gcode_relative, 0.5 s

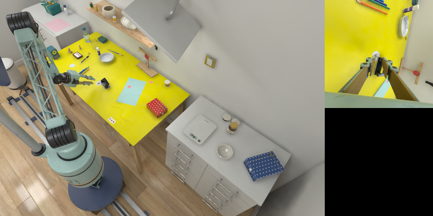R 709 136 77, 59 -43 -68, 54 -42 74, 30. Base. Camera -473 -660 1445, 58 7 -81, 14 -99 1

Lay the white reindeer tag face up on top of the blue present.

G91 G1 X-0.4 Y0.1 Z-18.6 A-0.2 B1.6 C1.6 S29.5
